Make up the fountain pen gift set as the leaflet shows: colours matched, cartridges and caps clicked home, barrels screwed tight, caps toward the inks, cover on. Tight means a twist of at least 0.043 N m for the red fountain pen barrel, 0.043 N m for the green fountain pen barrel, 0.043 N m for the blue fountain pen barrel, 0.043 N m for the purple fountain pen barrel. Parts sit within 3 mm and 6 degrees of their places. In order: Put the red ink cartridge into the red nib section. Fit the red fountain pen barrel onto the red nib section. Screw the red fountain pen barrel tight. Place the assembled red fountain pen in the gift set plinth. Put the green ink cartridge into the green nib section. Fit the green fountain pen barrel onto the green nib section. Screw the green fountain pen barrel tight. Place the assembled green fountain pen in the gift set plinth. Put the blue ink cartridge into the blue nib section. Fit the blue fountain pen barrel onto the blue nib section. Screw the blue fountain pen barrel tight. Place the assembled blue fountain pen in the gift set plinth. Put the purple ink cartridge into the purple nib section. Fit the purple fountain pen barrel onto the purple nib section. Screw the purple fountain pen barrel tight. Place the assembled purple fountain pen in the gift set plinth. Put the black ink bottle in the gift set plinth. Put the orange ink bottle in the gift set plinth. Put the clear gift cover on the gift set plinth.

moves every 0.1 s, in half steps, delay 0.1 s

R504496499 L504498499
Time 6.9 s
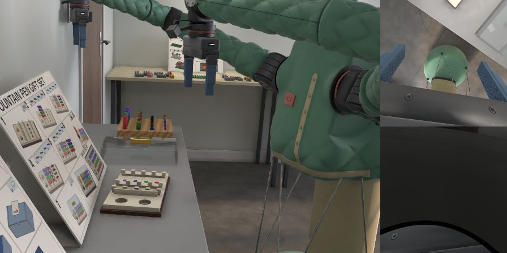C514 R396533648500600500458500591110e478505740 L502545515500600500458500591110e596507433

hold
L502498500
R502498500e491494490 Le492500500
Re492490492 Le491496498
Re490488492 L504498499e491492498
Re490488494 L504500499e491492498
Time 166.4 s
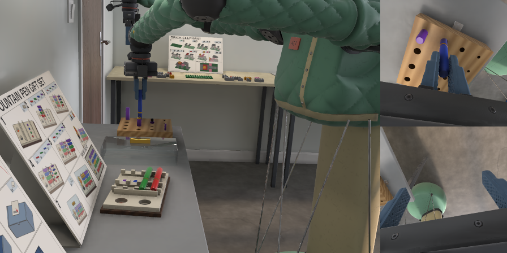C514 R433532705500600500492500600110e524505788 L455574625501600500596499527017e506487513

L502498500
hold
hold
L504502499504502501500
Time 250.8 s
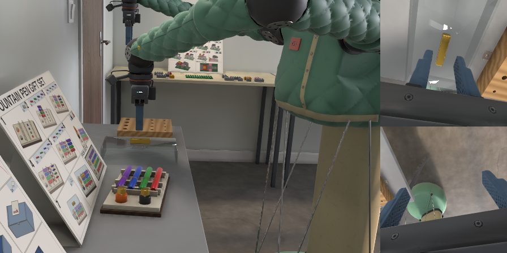C514 R433532705500600500492500600110e524505788 L462583556500600500491500600033e537488462

L501540498500502500500
L501538498
L504528499
L504514499e488512511
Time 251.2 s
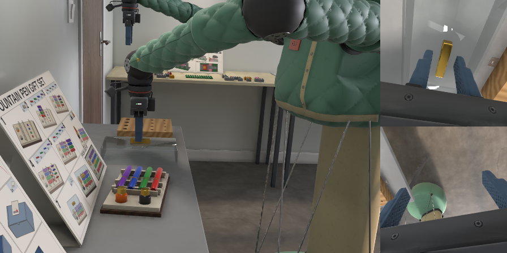C514 R433532705500600500492500600110e524505788 L462592556501600500493500600033e536495462

L502502500e492502508
hold
hold
hold
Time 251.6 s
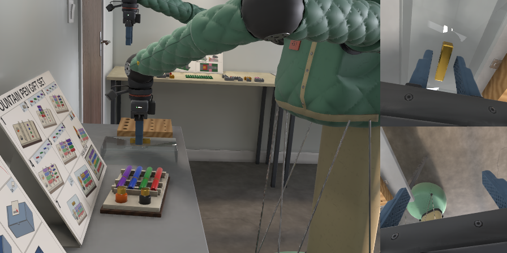C514 R433532705500600500492500600110e524505789 L462593556501600500493500600033e536494462

L502498500500500500467
hold
L504498499
hold
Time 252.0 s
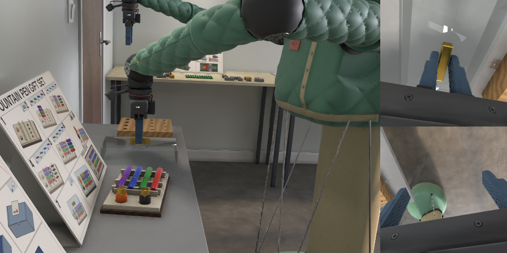C514 R433532705500600500492500600110e524505788 L462593556501600500493500600014e536494463

hold
L502492500
L502484500
L502466500
L502448500
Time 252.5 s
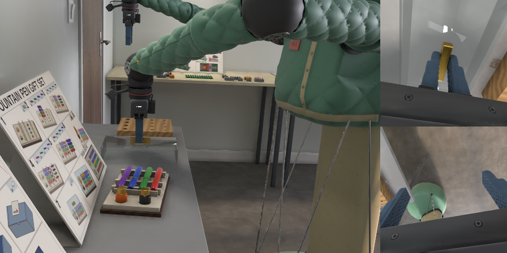C514 R433532705500600500492500600110e524505789 L462592556501600500493500600014e536494462

L504432499
L503424497500502502500e504462501
L504428489500510502500
L505444478500520500500
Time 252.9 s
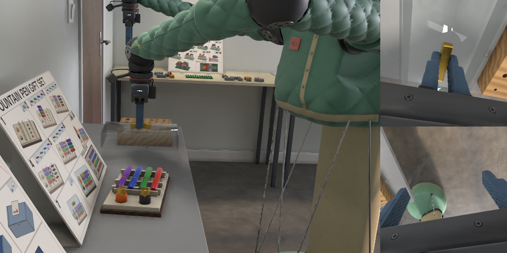C514 R433532705500600500492500600110e524505789 L462577555500600500494500600014e539485460

L506468464500534498500
L507488453500544500500
L508496447500550500500e522510478
L510498446500550500500e524508478
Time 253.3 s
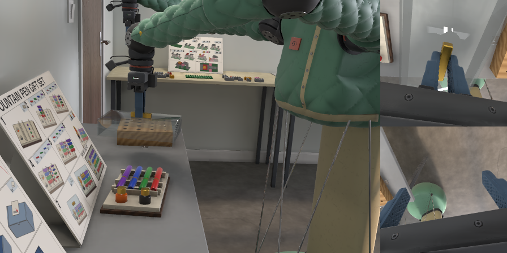C514 R433532705500600500492500600110e524505788 L463572547500600500522500598014e546484455

L510498446500552500500e522508480
L510498448500550500500e522512480
L509496444498550500500e524508480
L510498446498550500500e524510480
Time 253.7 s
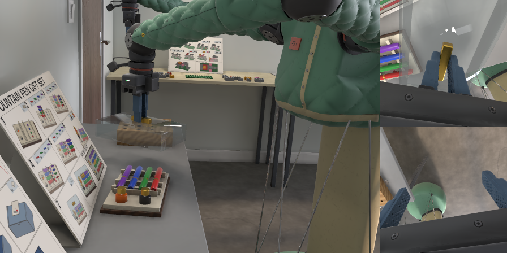C514 R433532705500600500492500600110e525505789 L464572537500600500553500585014e551485450

L509498444500552500500e526510479
L507498445500552500500e523512482
L509498436500550500500e530510478
L510498430500548500500e532510478
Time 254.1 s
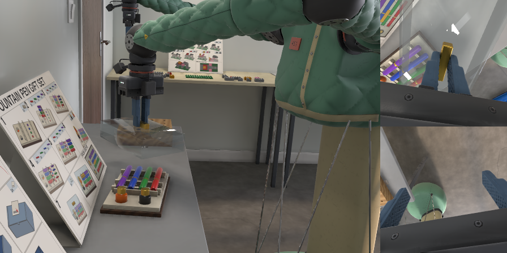C514 R433532705500600500492500600110e525505789 L465573525500600500582500557014e559486444

L511498415500546500500e539514474
L512498405500546500500e545508473
L513498398500546500500e549510472
L511498401500544500500e545514475
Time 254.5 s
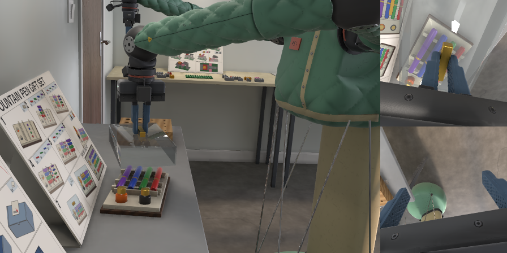C514 R433532705500600500492500600110e525505789 L468573504500600500598500520014e573488436

L510504422500534500500e527514485
L508510440498524500500e520514489
L505510468498514500500e503510497
L504508489e494510501
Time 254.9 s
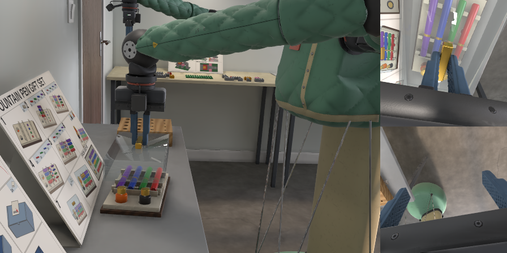C514 R433532705500600500492500600110e525505789 L469575489500600500600500497014e579490433

Le487508505
L502498500
L502496500500502502500
hold
